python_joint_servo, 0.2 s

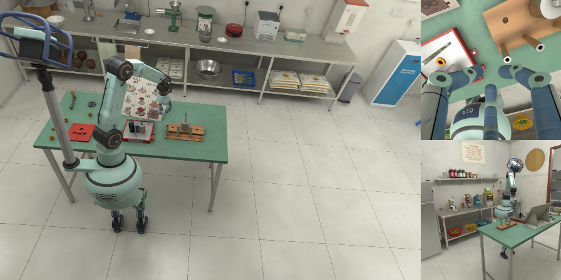R joints 39 14 111 6 50 103, 328 -268 214, -1 1 -100, -83 -56 1, 25, tips 0 -21 147, 18 10 146, -18 10 147. Torso joints 279. Base. Camera -1055 -401 1437, 68 -11 -73, -3 -99 11
arm.servo_j([0.679, 0.238, 1.944, 0.105, 0.874, 1.804])
arm.gripper.move(0.025)
arm.move_thumb(0.000, -0.021, 0.147)
arm.move_index(0.018, 0.010, 0.146)
arm.move_middle(-0.018, 0.010, 0.147)
torso.move(0.279)
base.move(0.000, 0.000, 0.000)

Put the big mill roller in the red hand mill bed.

arm.servo_j([0.752, 0.325, 1.797, 0.107, 0.931, 1.779])
arm.move_middle(-0.017, 0.010, 0.147)
